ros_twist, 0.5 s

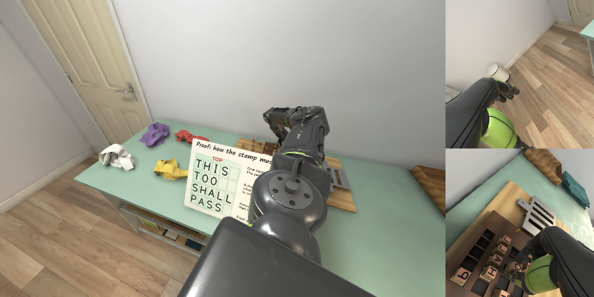R 80 -789 74, 0 1 -100, -99 -13 0, 1, tips 15 37 124, 16 61 125, 7 45 63, -10 43 56, -22 42 51. L 525 267 374, 0 0 -100, -100 0 0, 96, tips 15 12 123, 21 -106 124, 4 -106 125, -13 -107 122, -28 -104 102. Base. Head -60 40. Camera 63 -76 615, 38 -66 -65, -87 -50 0

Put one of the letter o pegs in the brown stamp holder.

right_twist: {linear: {x: 0.002, y: -0.001, z: -0.018}, angular: {x: 0.00, y: 0.00, z: -0.01}}
right_gripper: {position: 0.000}
right_thumb: {thumb_x: 0.000, thumb_y: 0.000, thumb_z: 0.000}
right_index: {index_x: 0.000, index_y: 0.000, index_z: 0.000}
right_middle: {middle_x: 0.000, middle_y: 0.000, middle_z: 0.000}
right_ring: {ring_x: 0.000, ring_y: 0.000, ring_z: 0.000}
right_little: {little_x: 0.000, little_y: 0.000, little_z: 0.000}
left_twist: {linear: {x: 0.000, y: 0.000, z: 0.000}, angular: {x: 0.00, y: 0.00, z: 0.00}}
left_gripper: {position: 0.096}
left_thumb: {thumb_x: 0.000, thumb_y: 0.000, thumb_z: 0.000}
left_index: {index_x: 0.000, index_y: 0.000, index_z: 0.000}
left_middle: {middle_x: 0.000, middle_y: 0.000, middle_z: 0.000}
left_ring: {ring_x: 0.000, ring_y: 0.000, ring_z: 0.000}
left_little: {little_x: 0.000, little_y: 0.000, little_z: 0.000}
cmd_vel: {linear: {x: 0.000, y: 0.000}, angular: {z: 0.000}}
head: {pan: 0.00, tilt: 0.00}
